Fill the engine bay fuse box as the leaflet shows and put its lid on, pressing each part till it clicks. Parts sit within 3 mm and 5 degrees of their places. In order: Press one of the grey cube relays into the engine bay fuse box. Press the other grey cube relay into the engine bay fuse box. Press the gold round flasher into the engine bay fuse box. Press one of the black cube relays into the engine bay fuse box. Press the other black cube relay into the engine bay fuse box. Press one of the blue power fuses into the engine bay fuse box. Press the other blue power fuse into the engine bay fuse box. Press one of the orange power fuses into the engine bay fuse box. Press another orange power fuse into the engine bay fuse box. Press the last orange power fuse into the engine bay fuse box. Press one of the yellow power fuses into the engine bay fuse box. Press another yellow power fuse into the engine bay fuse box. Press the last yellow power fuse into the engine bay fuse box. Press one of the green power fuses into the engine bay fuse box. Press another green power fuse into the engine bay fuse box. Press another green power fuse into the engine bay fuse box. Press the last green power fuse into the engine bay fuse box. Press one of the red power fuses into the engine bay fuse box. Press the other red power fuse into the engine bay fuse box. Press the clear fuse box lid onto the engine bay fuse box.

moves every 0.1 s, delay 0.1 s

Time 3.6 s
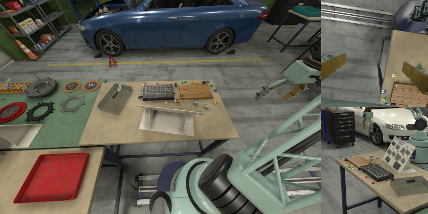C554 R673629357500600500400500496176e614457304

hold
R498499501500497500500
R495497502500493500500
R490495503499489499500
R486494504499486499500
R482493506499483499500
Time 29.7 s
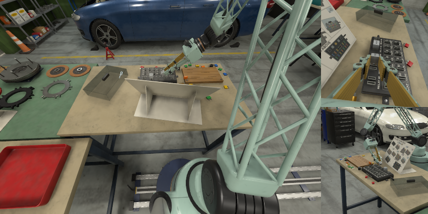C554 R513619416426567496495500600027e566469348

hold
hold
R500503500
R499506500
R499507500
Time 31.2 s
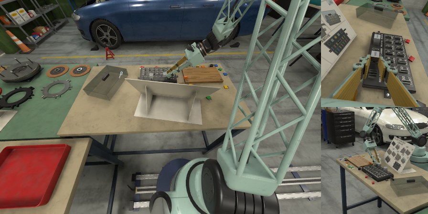C554 R518624416425566497496500600027e570472351

R502507500500500507500
R501510500
R499512500499500500500
R498511500
hold
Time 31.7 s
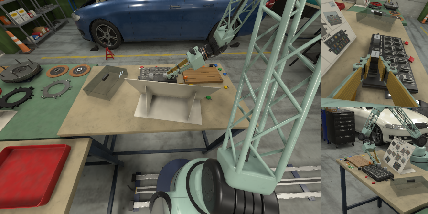C554 R518627416419559497496500600027e574477356

R498508500500500498500
hold
hold
R498503500
R498498500
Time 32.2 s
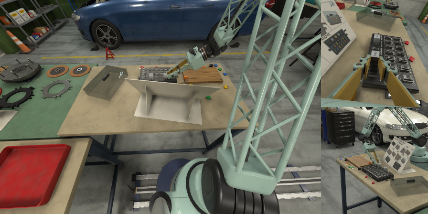C554 R518627416419559497496500600027e574477356

hold
R498498500
hold
hold
R499498500500500501510
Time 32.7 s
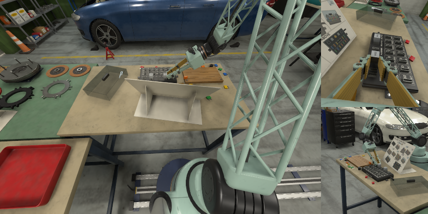C554 R518626416421562496496500600027e572476354

R499498500500500501507
hold
R500500500
R501495499
R501485499500500500500
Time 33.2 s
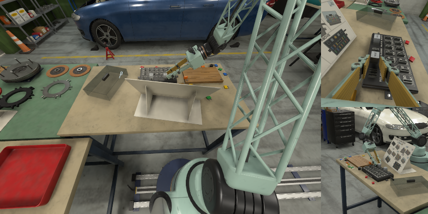C554 R518625416421561496496500600034e572475354

R510481495500499497500
R526487488501499492500
R539496483501498490503
R544503479500498490500
R542509482500498490500
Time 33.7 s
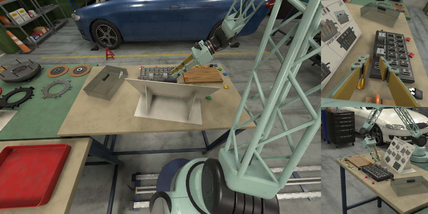C554 R532620409429570496494499600037e575467343

R535511483500498490500
R526512488499498491500
R517512492499498493500
R510508496499498494500
R504504498
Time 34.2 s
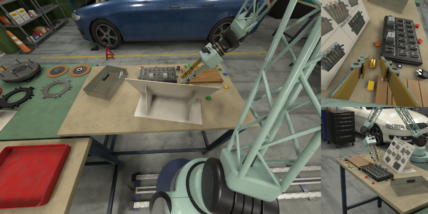C554 R545626403437578495492500600037e578465339

R501501500
R500501501500500499500
hold
hold
R500500500500500500506
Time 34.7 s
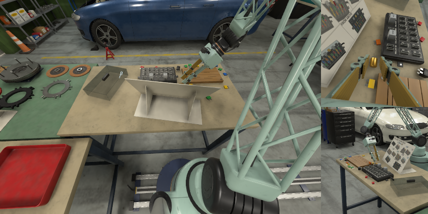C554 R545626403439579495492500600037e578465339

hold
hold
hold
R500503499
R500510499
R500516500
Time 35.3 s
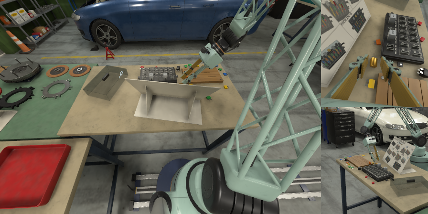C554 R545627403439579495492500600043e578466340

R500519501
R500517500
R500515500
R500511499
R500508500
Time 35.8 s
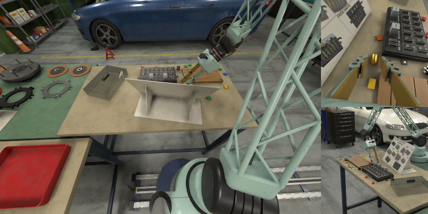C554 R545635403438578495492500600043e580470346

R500504500
hold
hold
R500500500500500500477
hold
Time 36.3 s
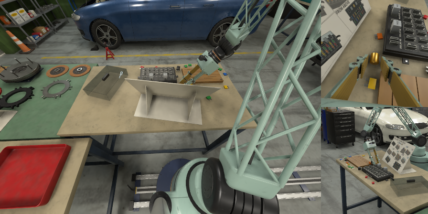C554 R545637403438579495492500600043e580471347

hold
hold
hold
hold
R500495500500499498500
R498486500500499497500
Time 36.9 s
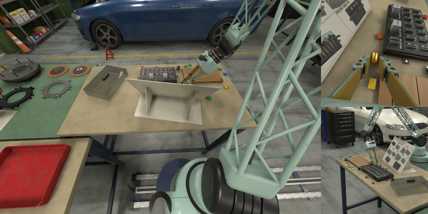C554 R545637403439579495492500600029e579470346

R494477501499499493500
R489474503499498488500
R482473504499497483500
R477474505500497481500
R474476505501496481500
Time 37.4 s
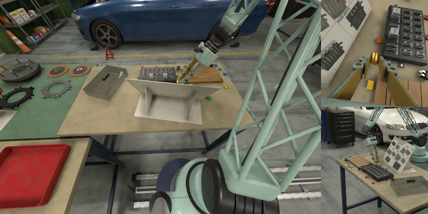C554 R539625404455589492489503599029e563459333

R472478505502496482500
R470480507503497483500
R468482507503497483500
R467485507503497482500
R468487507503498482500
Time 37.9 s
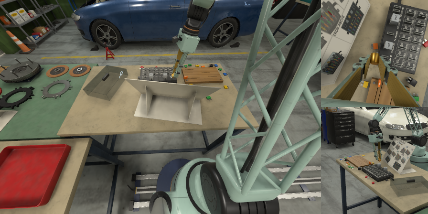C554 R524614408487599494484504599029e542453323

R469490507503498482500
R470492506503499483500
R471496506503499483500
R473498505503500482500
R475500505502501481500
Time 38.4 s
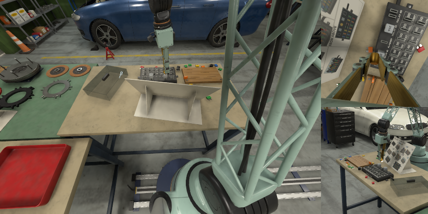C554 R508609411519598499484505599029e522456324

R479502504502501481500
R481504504503502482500
R483505504503502482500
R486506503503502481500
R488508502502503481500
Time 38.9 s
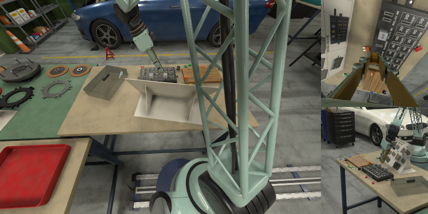C554 R498610414549587502489505599029e501467332

R490509501503503481500
R492510502503503482500
R494510501503502483500
R496509501503502485500
R498510499502502488500
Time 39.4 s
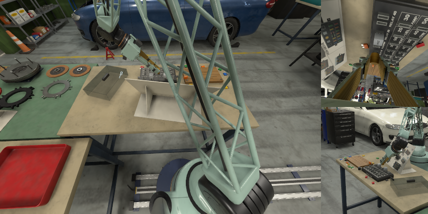C554 R493614415574568503495502600029e483482340

R500513499
R501512499500500498500
hold
hold
hold
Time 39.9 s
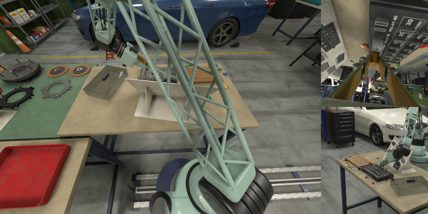C554 R492619415579561503496500600029e479487343

hold
R501504501
R501507501
R501508501
R500507500
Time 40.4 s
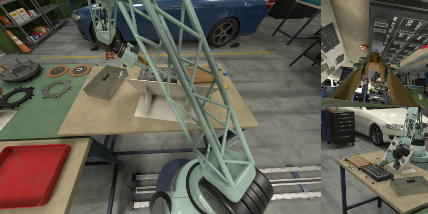C554 R493620415579562503496500600029e478488344

R500507500
R500507500
R500509500
R499511500500500501500
R499512500
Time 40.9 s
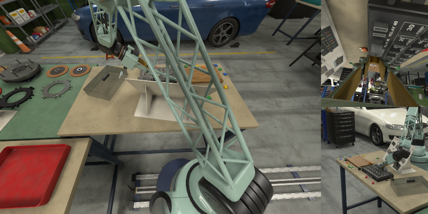C554 R493624415579561503496500600029e477490345

hold
hold
hold
R500502500
R500498500
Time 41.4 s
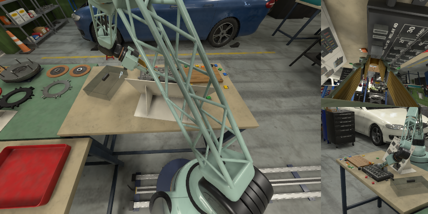C554 R493624415579561503496500600029e477491345

R500497500
hold
hold
R499497500500500499510
R499497500500500499508
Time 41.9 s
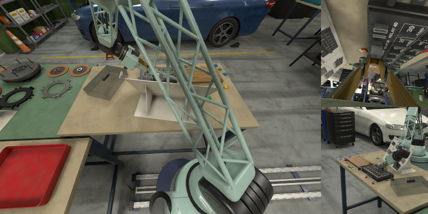C554 R493624415578562503496500600031e478489345

hold
hold
R501495500
R501484500499499501500
R503478502497496504500
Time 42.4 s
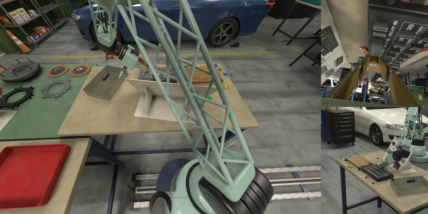C554 R493620415578562503495501600037e479487343

R506480505494493507500
R510484509492490510504
R513485512491489512500
R515485513491488512500
R517488516491488512500
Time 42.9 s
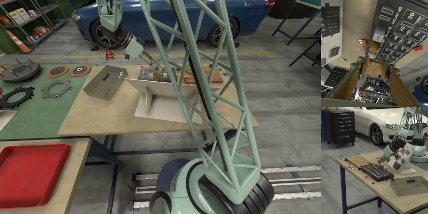C554 R498612420566575506477512596041e493474337

R519490517491488513500
R521492519491488513500
R522493520492488513500
R522495521492488512500
R523497521492488512500
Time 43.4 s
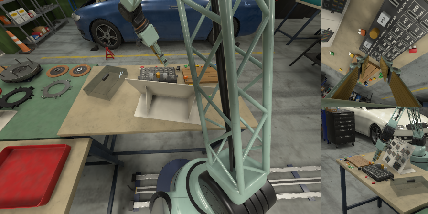C554 R509607430546588504453520586041e511467337

R524500522491488512500
R525501522491488512500
R524503522492488512500
R524504521492488512500
R525506522492488512500
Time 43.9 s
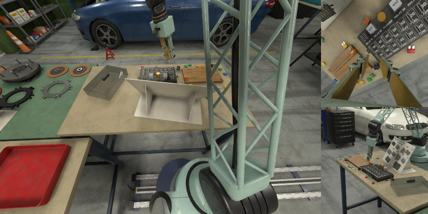C554 R522608441526596496431521569041e526469345

R524508521492488512500
R523510520491488512500
R521512519491488512500
R520513517491488512500
R518514515492488512500
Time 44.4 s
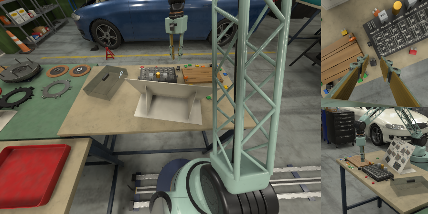C554 R534613451506598483414514548041e540479360

R516516514492489512500
R513517511492489511500
R510517509493490509500
R507514506494492507500
R504510503495495505500
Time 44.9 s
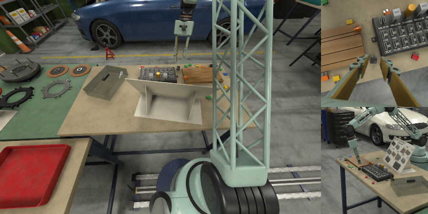C554 R540621457493595470405502530041e549494374

R502506501497497503500
hold
R500500500
R500500500
hold
R500500500500500500492
hold
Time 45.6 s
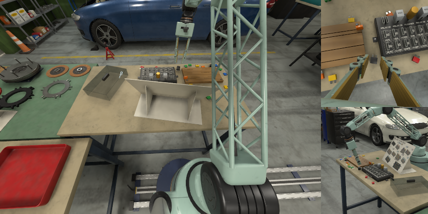C554 R541622457491594467404501527041e550497376

hold
hold
R500503500500501500500
R500509500500502500500
R501515500500502500500
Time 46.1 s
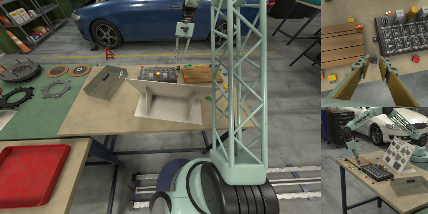C554 R541623457491594467404501528033e550498377

R501518500
R500518500
R500515500
R500511499
R500506500501501500500
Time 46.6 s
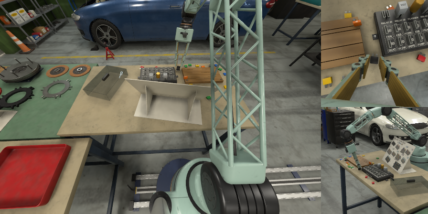C554 R541632457490594467404501529033e550501379

R500503500
hold
R500500500
hold
hold
R500500500500500500489
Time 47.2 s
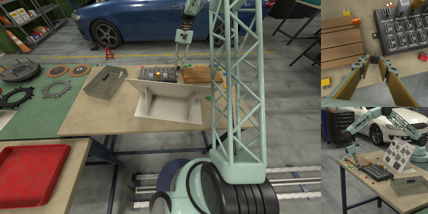C554 R541633457490594468405500530033e550501379

hold
hold
hold
R499495499
R498484499501502498494
R493474496504506495500
